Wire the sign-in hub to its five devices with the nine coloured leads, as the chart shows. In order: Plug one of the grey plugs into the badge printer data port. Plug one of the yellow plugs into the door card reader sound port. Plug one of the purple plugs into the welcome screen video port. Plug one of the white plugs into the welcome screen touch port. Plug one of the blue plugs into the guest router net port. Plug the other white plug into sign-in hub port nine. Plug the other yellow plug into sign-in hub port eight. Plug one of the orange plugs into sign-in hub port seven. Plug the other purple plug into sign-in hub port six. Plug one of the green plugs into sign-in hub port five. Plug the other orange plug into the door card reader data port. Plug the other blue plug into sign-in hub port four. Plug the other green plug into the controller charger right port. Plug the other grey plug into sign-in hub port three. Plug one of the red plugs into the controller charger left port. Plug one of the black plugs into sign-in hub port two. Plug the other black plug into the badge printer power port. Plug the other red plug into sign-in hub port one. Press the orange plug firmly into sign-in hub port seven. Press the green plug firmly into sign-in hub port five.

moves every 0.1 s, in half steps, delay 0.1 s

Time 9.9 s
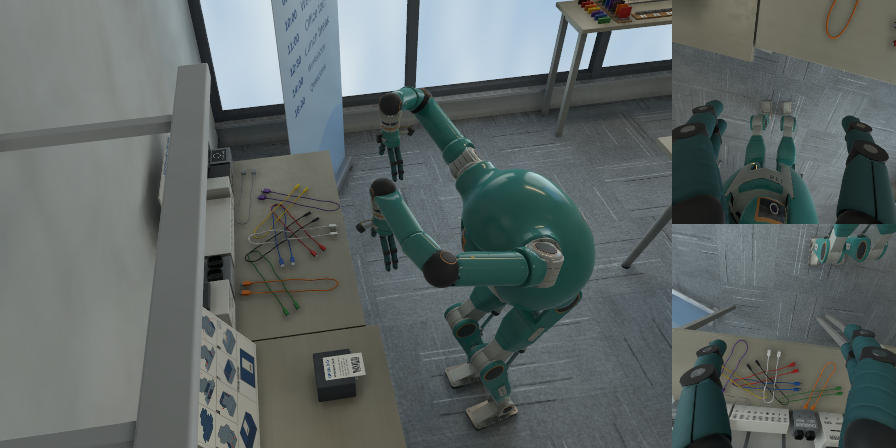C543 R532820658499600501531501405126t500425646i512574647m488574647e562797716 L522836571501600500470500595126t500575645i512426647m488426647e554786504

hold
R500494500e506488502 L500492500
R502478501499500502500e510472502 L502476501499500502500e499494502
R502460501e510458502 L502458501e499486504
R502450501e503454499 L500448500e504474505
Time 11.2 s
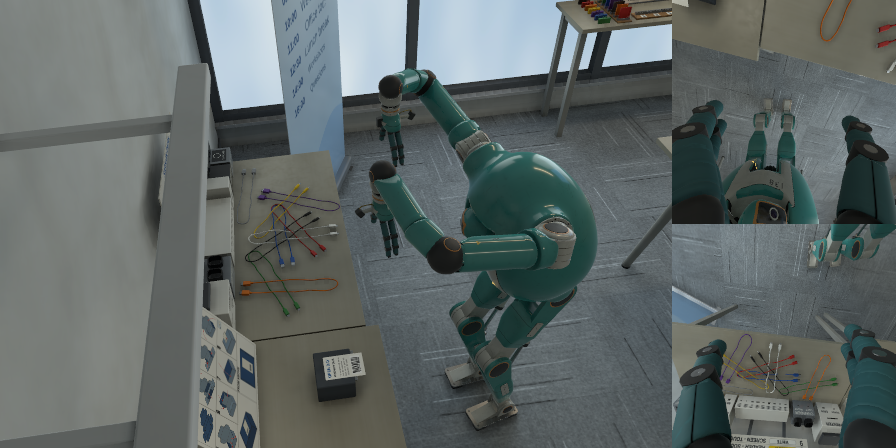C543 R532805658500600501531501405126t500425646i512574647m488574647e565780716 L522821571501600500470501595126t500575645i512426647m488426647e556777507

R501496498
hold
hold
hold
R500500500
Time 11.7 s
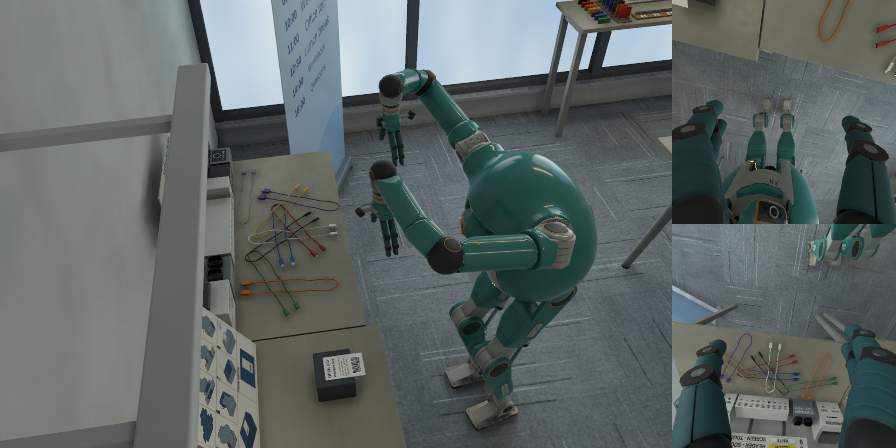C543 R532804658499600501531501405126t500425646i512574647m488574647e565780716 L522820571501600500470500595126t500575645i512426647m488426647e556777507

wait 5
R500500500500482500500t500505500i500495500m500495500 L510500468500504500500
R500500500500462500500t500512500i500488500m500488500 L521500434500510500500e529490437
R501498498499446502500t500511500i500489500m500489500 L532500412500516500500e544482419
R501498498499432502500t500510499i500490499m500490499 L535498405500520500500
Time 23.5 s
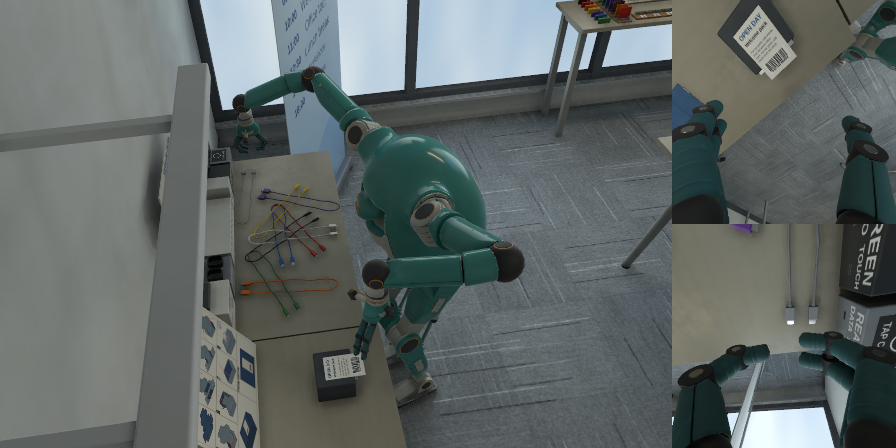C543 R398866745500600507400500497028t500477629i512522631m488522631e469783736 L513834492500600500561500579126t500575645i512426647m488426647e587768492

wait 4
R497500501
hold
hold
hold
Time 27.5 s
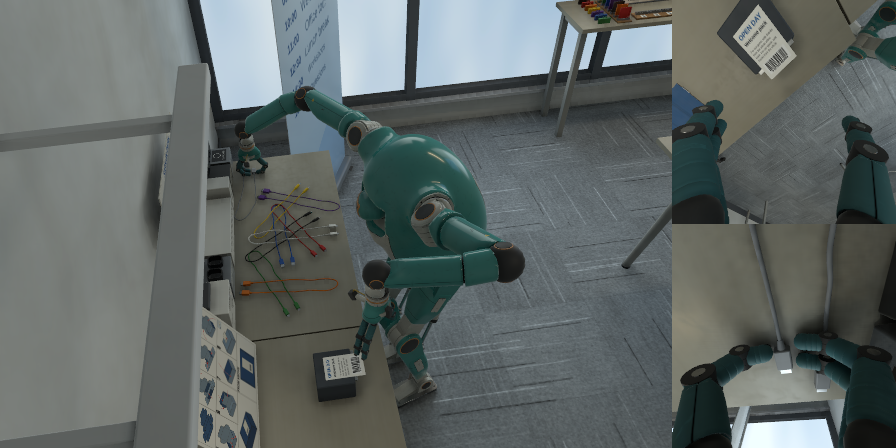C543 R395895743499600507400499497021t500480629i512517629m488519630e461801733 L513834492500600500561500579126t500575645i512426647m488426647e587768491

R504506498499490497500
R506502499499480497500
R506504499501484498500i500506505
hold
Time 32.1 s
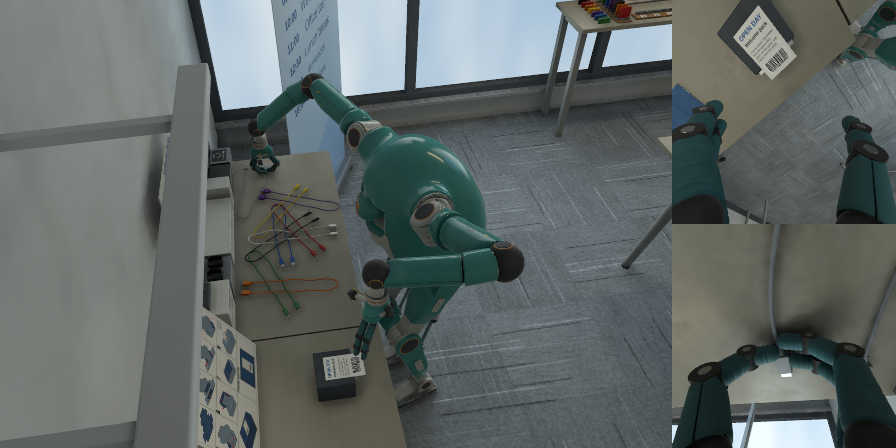C543 R408894744499600507400500494003t500487629i512502631m488512630e468790738 L513834492500600500561500579126t500575645i512426647m488426647e587768492

Rt500504499m500496499
hold
Rt500501499i500502499m500499499
Rt500494502i500513500m500505500
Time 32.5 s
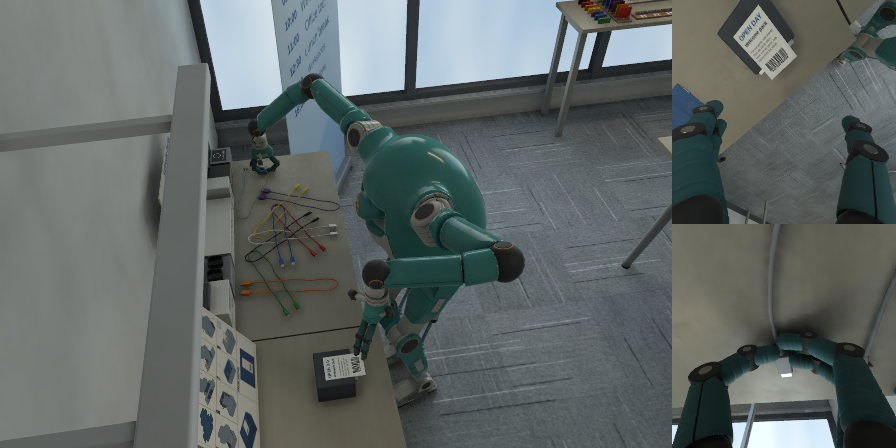C543 R408894744499600507400500494003t500487629i512501631m488512631e468791738 L513834492500600500561500579126t500575645i512426647m488426647e587768492

Rt500490501i500516500m500509500
Rt500489501i500517500m500509500
Rt500494500i500513501
Ri500510501
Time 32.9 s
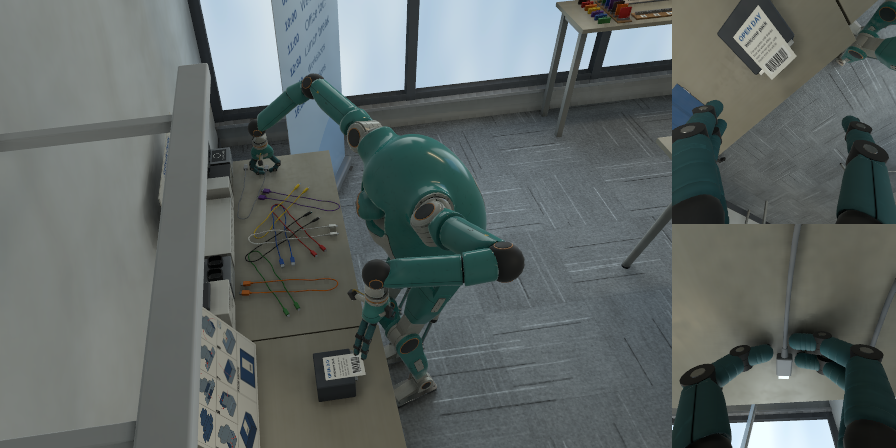C543 R408894745500600507400500494021t500479630i512515630m488520631e468791738 L513834492500600500561500579126t500575645i512426647m488426647e587768492

Ri500507501m500501500
hold
hold
hold
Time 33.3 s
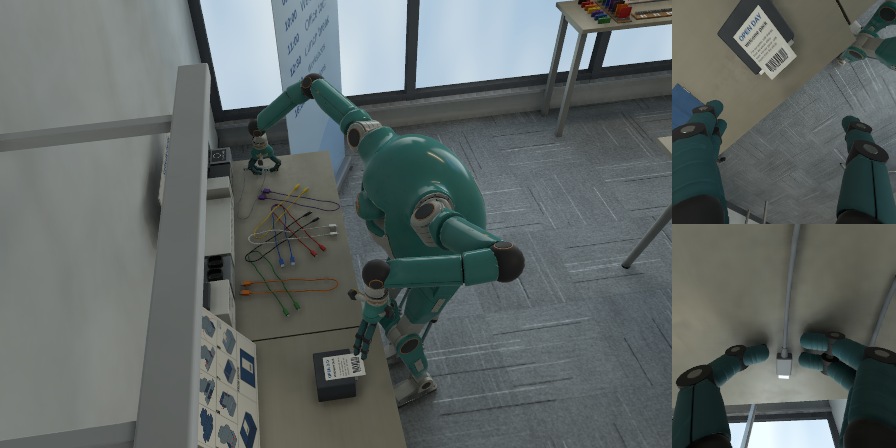C543 R408894745499600507400500494030t500476630i512524630m488522630e468791738 L513834492500600500561500579126t500575645i512426647m488426647e587768492

hold
R500496500i500501501
R500474500
R501452503i500499500
R500448507i500497500
R502460508
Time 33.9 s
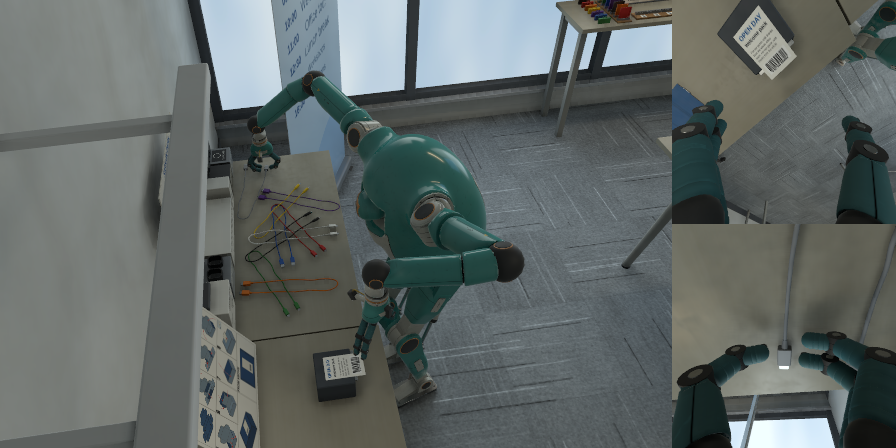C543 R408889745499600507400500494030t500476630i512525631m488522630e470787738 L513834492500600500561500579126t500575645i512426647m488426647e587768492

R501478506
hold
hold
hold
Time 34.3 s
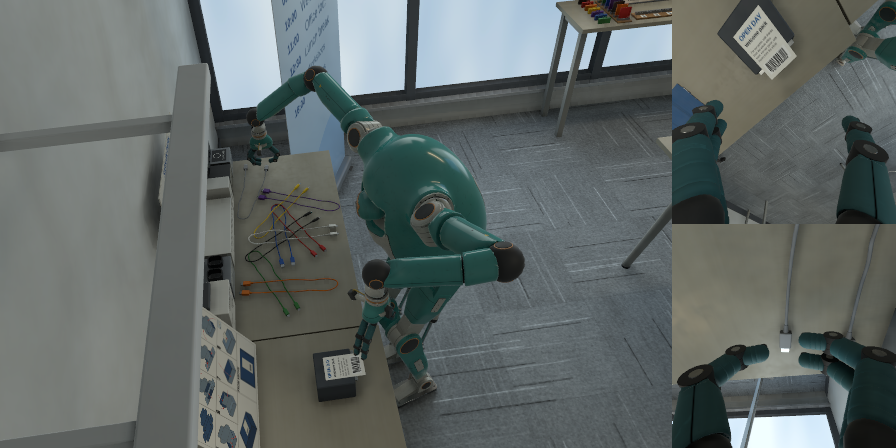C543 R408883746500600507400500494029t500476630i512522631m488522630e471783738 L513834492500600500561500579126t500575645i512426647m488426647e587768492

hold
R499530504500508500500
R499556509501512498500
R499558509501508498500
R499544504502504501500e486524495
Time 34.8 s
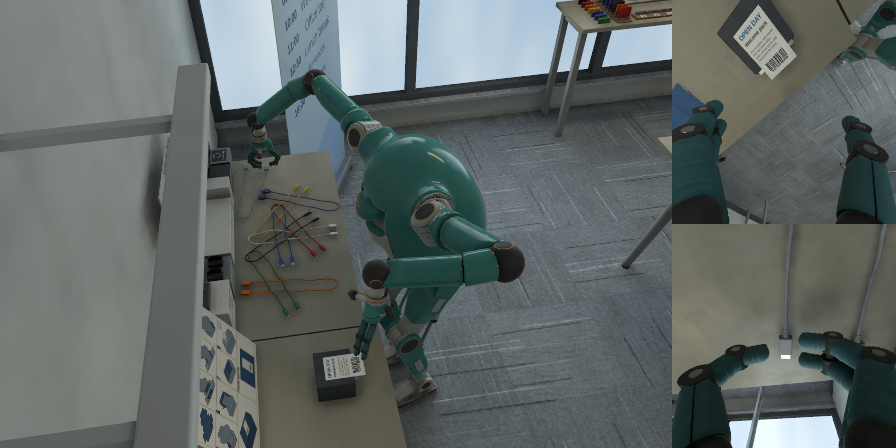C543 R408889747501600507400501499029t500476630i512522631m488522630e469788738 L513834492500600500561500579126t500575645i512426647m488426647e587768492

R500524500
Ri500501501
R503506499
Ri500503502
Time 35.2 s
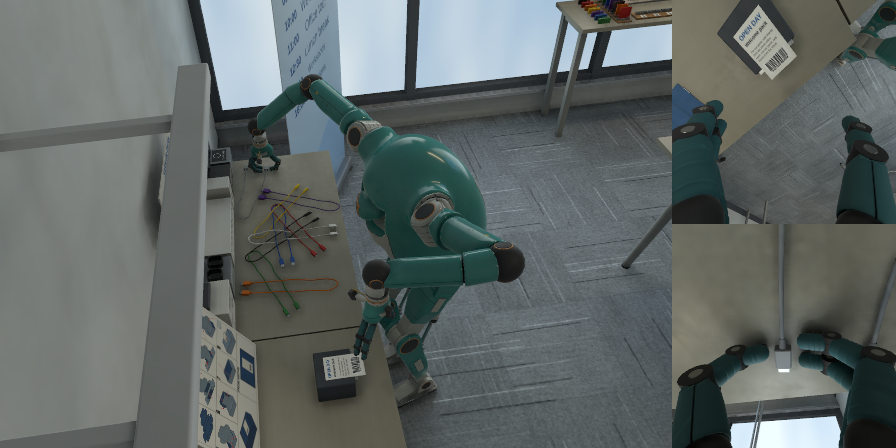C543 R408895748500600507400500501028t500477629i512521629m488522630e467791737 L513834492500600500561500579126t500575645i512426647m488426647e587768492

hold
Ri500504503
hold
R504504498t500499500
R505502496i500505504
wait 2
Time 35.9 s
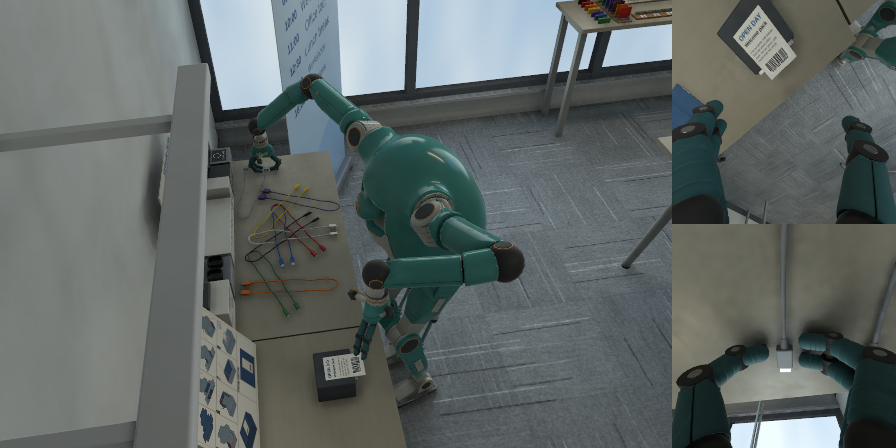C543 R408894747500600507400500501029t500476629i512522630m488522630e468790737 L513834492500600500561500579126t500575645i512426647m488426647e587768491

R501506498t500505500i500498502m500496500
Rt500506500i500496501m500495500
Ri500495500
Rt500503500i500495500m500495500
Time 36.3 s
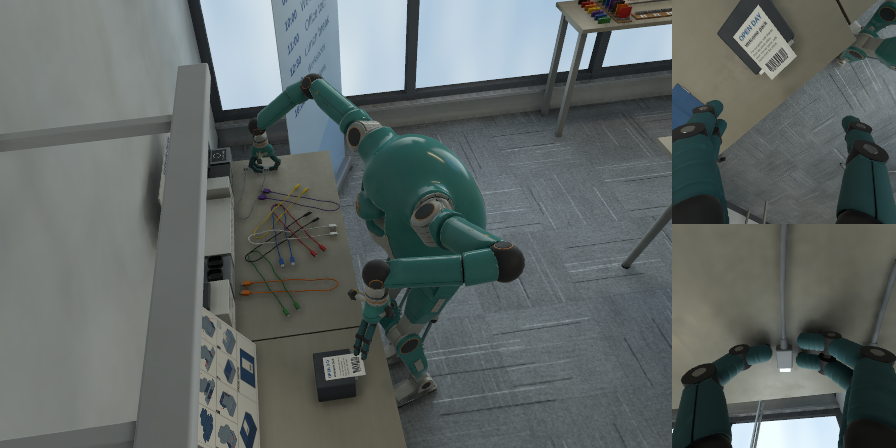C543 R408894747500600507400500501022t500481629i512520630m488519630e468790737 L513834492500600500561500579126t500575645i512426647m488426647e587768492

Rt500502500i500496501m500495500
Rt500502500i500496501m500495500
Rt500503500i500497501m500495500
Rt500499500i500496501m500501500
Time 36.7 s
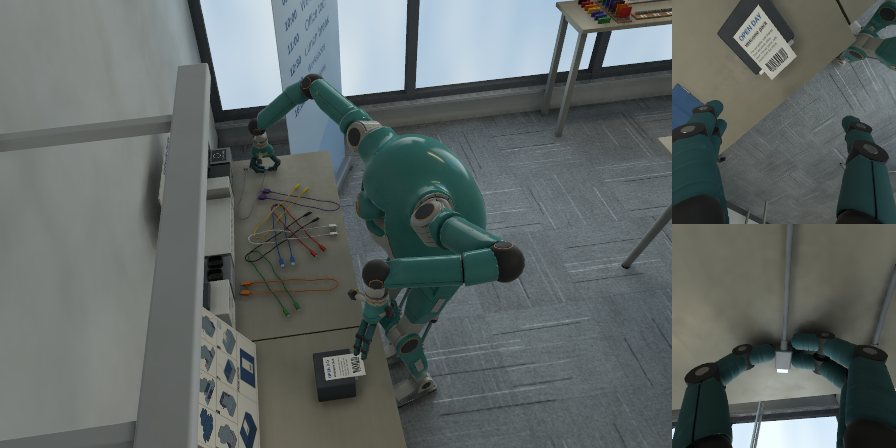C543 R408895747500600507400500501014t500483630i512515629m488514631e468791737 L513834492500600500561500579126t500575645i512426647m488426647e587768492

Ri500496501m500501500
Ri500496501
Ri500496501
Ri500496501
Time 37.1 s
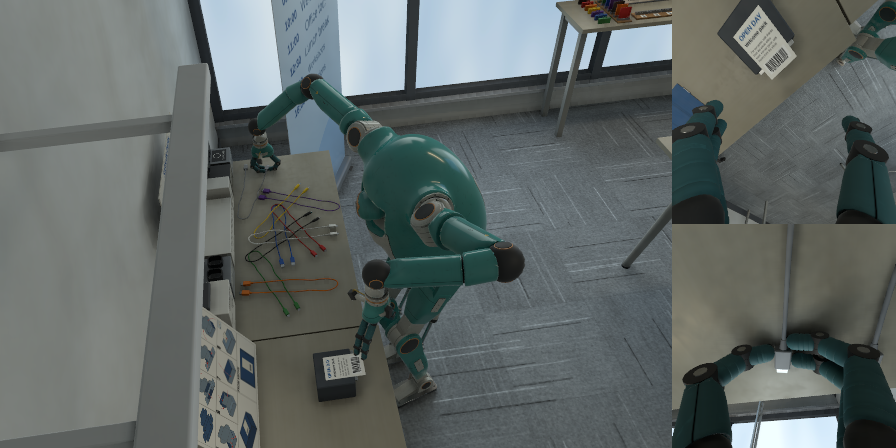C543 R408895747500600507400500501013t500482629i512510630m488514631e468791737 L513834492500600500561500579126t500575645i512426647m488426647e587768492

Ri500499501
Rt500504499m500497499
Rt500507497i500499499m500495498
Rt500509496i500497498m500494497
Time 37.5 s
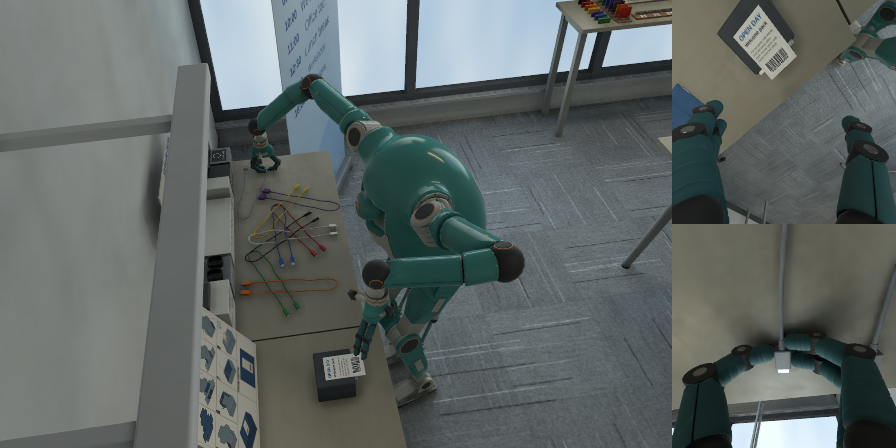C543 R408895747500600507400500501011t500483629i512508630m488514631e468791737 L513834492500600500561500579126t500575645i512426647m488426647e587768492

Ri500496498m500494497
hold
R503502499
R501490498t500507497
R501476498
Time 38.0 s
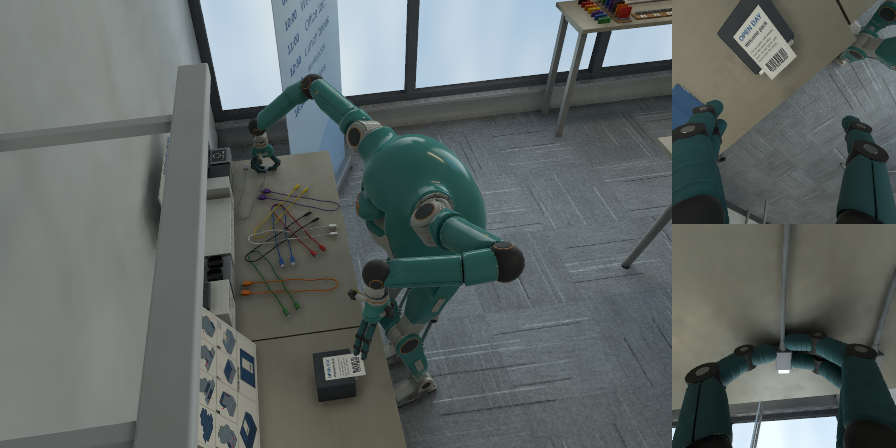C543 R408895747500600507400500501009t500485629i512509629m488513630e468791737 L513834492500600500561500579126t500575645i512426647m488426647e587768492

R500462500
R500454500
R498460499
R500472500
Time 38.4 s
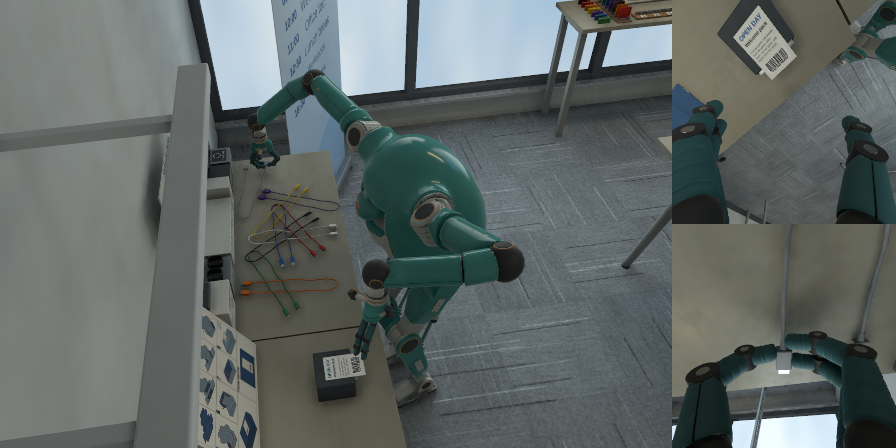C543 R408887747500600507400500501009t500485629i512509630m488514631e470786738 L513834492500600500561500579126t500575645i512426647m488426647e587768492

R500484500
hold
hold
hold
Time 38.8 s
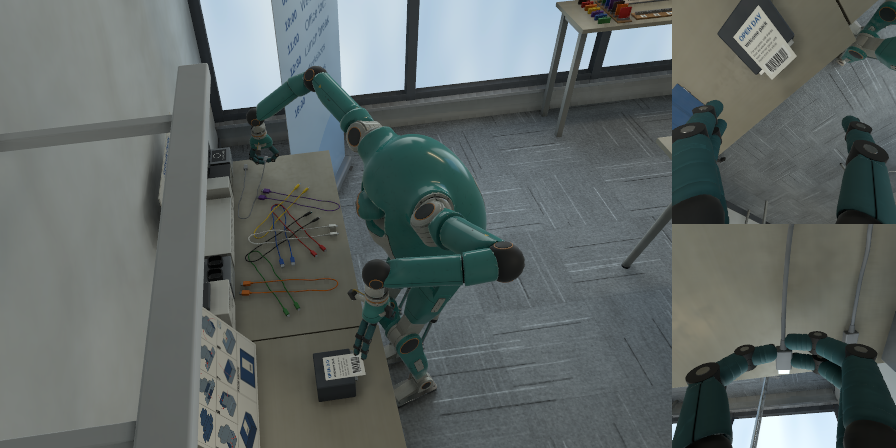C543 R408883747500600507400500501009t500485629i512509630m488514631e471783738 L513834492500600500561500579126t500575645i512426647m488426647e587768492

hold
Rt500510495i500492497m500491496
Rt500511494i500491496m500490495
hold
R498500499t500512494m500489495e505506503
Re505512506
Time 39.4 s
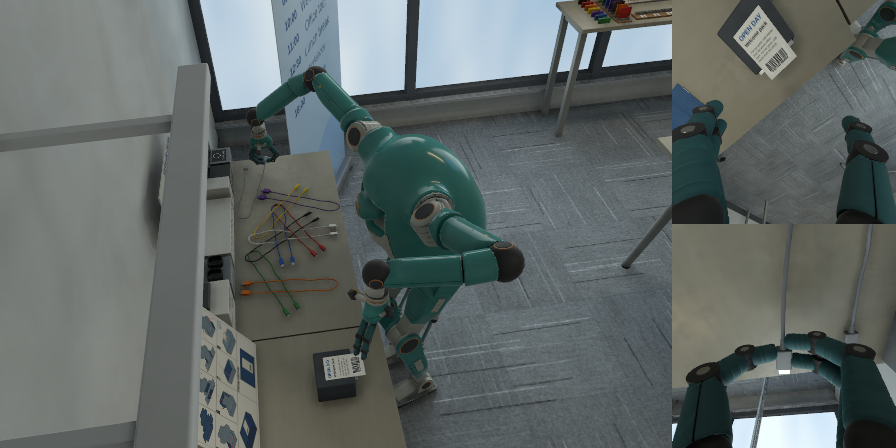C543 R408883747500600507400500501009t500485629i512508630m488513630e471783738 L513834492500600500561500579126t500575645i512426647m488426647e587768492

hold
hold
Re505506503
hold
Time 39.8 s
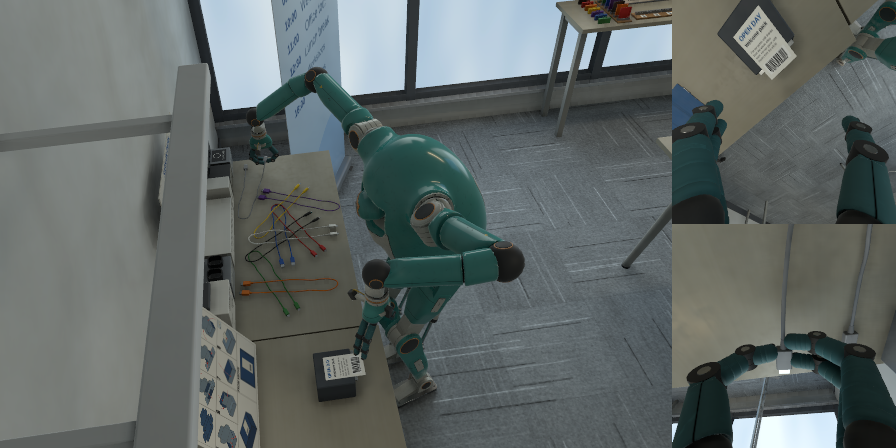C543 R408883747500600507400500501008t500485630i512508630m488513631e471785738 L513834492500600500561500579126t500575645i512426647m488426647e587768492

R502502501e508510506
Re509516508
R501502498e510518510
Re510518510
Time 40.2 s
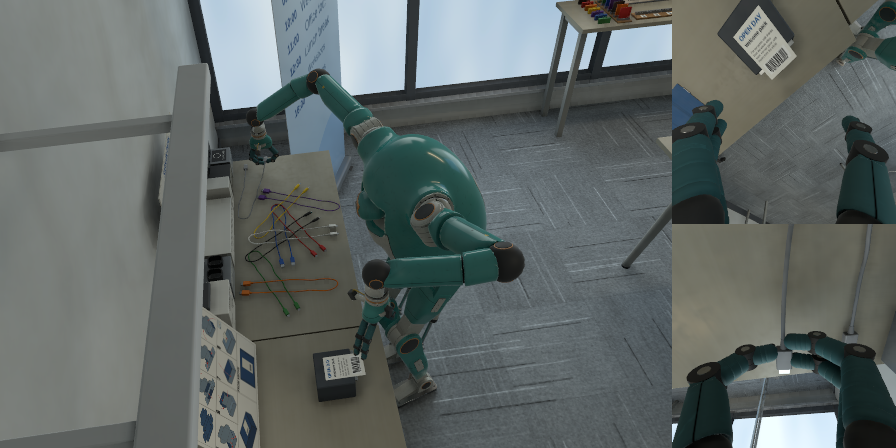C543 R408883747500600507400500501008t500485630i512508630m488513631e473787740 L513833492500600500561500579126t500575645i512426647m488426647e587768492

Re512522511
Re515530513
Re517536514
Re518538513
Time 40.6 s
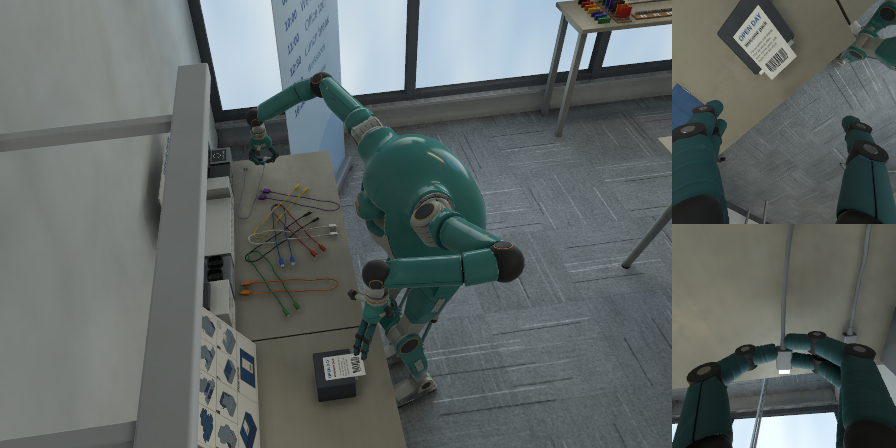C543 R408883747500600507400500501008t500485630i512508630m488513631e476792742 L513834492500600500561500579126t500575645i512426647m488426647e587768491

Re518544513
Re515550510
Re514550507
R500502500e514556505
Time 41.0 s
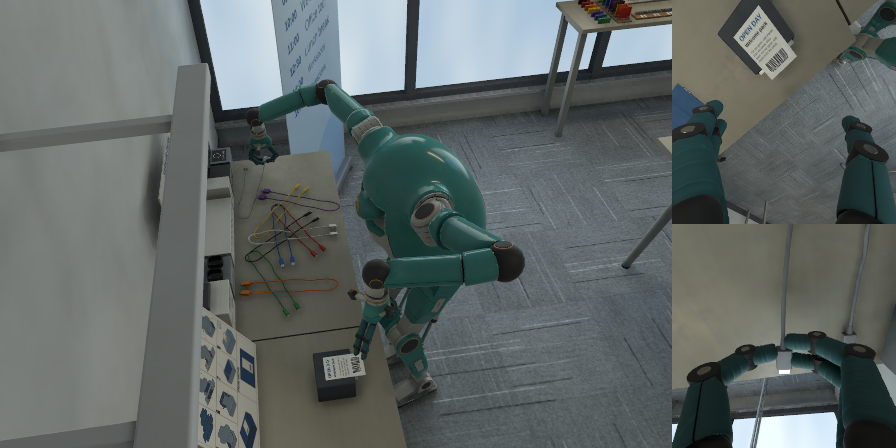C543 R408883747500600507400500501008t500485630i512508630m488513631e480802745 L513833492500600500561500579126t500575645i512426647m488426647e587767492

Re512560501
Re509560497
Re509554494
Re504554491
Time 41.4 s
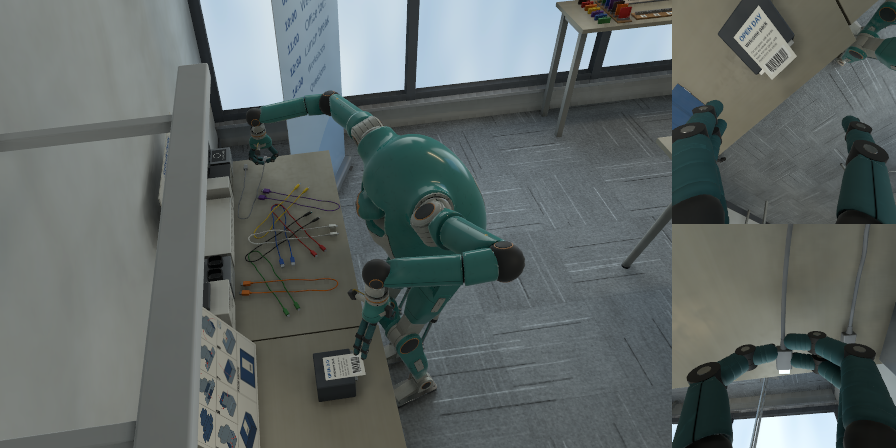C543 R408883747500600507400500501008t500485630i512508630m488513631e482814745 L513833492500600500561500579126t500575645i512426647m488426647e587767492

R498496499500498500500e504552488
R504474498500482500500e507512500
R509446494500462500500
R513424492501442498500
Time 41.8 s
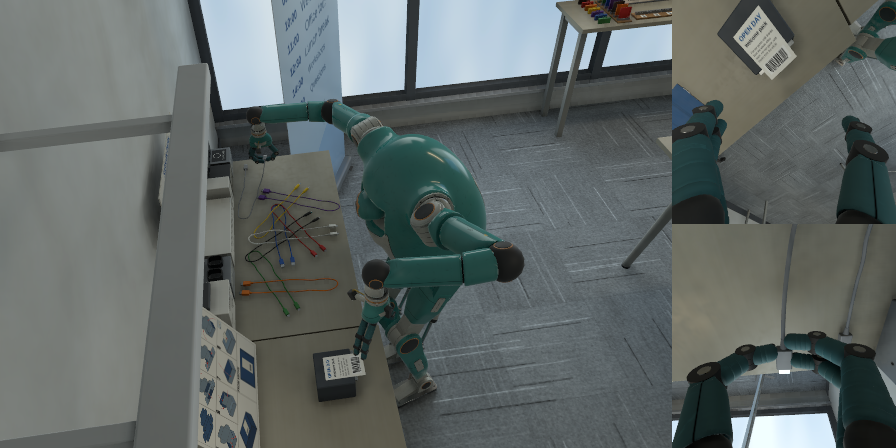C543 R409879747499600507400500492008t500485630i512508630m488513631e484823744 L513833492500600500561500579126t500575645i512426647m488426647e587768492

R514416490501426498500
R512418489505418503500
R511426491512416508500
R513430492514416515500
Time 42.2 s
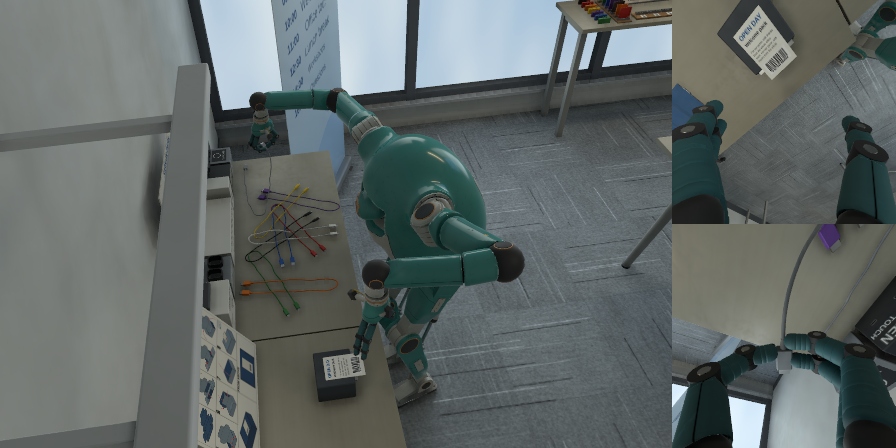C543 R412862745492599510420499440008t500485630i512508630m488513631e489813748 L513834492500600500561500579126t500575645i512426647m488426647e587767492

R512432494512418518500
R511432495510418521500
R511430495507416525500
R512426496505418528500
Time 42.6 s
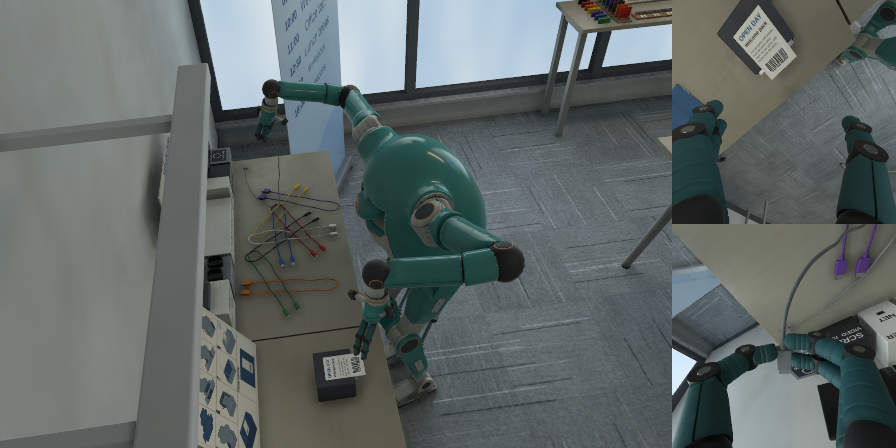C543 R414846744470595508471499404008t500485630i512508630m488513631e500812751 L513834492500600500561500579126t500575645i512426647m488426647e587767492

R511422498500422532500
R509410497493432539500
R509396497488444545500
R511388495487466550500
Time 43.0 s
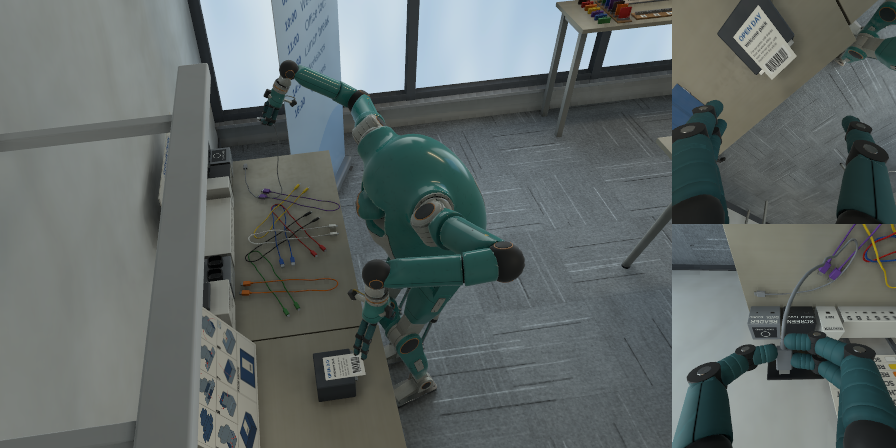C543 R416826743445582485524499403008t500485630i512508630m488513631e509819752 L513834492500600500561500579126t500575645i512426647m488426647e587767492

R511384495483488552500
R508380496481498552500
R505380496481500548500
R502380497481500545500
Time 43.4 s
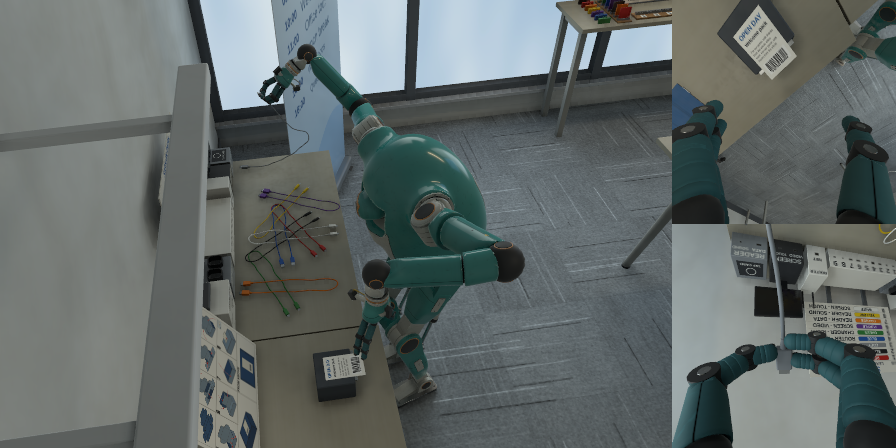C543 R418799742420553472534500406008t500485630i512508630m488513631e510826750 L513834492500600500561500579126t500575645i512426647m488426647e587767492

R502380497483500542500
R502378497487500537500
R501378496488500531500
R499378497494500520500
